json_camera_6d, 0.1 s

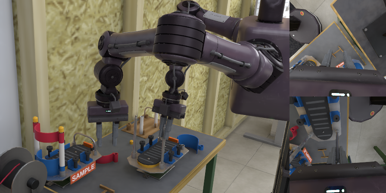R 69 137 1279, -18 97 14, 83 23 -50, 9. L -110 131 1035, -5 94 35, -97 3 -23, 32. Base. Camera 760, 5 -94 -34
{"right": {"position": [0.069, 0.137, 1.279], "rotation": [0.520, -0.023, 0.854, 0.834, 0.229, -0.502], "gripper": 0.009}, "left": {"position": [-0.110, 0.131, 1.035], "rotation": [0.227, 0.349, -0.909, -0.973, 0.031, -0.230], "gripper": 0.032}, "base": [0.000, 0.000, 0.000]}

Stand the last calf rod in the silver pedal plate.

{"right": {"position": [0.069, 0.138, 1.280], "rotation": [0.521, -0.026, 0.853, 0.834, 0.229, -0.502], "gripper": 0.024}, "left": {"position": [-0.110, 0.131, 1.034], "rotation": [0.227, 0.349, -0.909, -0.973, 0.031, -0.231], "gripper": 0.032}, "base": [0.000, 0.000, 0.000]}
